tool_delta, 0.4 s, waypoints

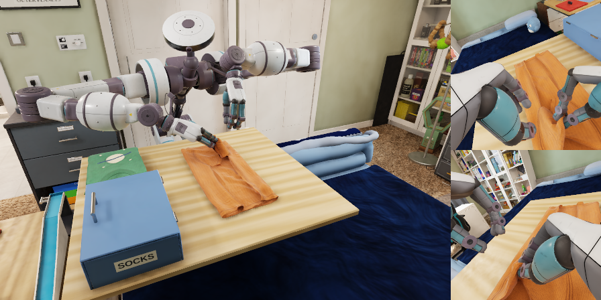R -65 469 991, 63 62 47, 60 -1 -80, 0, tips 21 47 154, 28 65 155, 6 60 153. L 6 404 1016, -21 98 -6, -42 -3 91, 30, tips 21 -33 153, 30 -83 155, 6 -83 154. Base. Camera 1407, -1 46 89, 100 2 0

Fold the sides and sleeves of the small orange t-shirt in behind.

R497492479503481496500t505533486i500476489m501494497 L465478492500489514501t500501501i500500500m500500500 B500500500
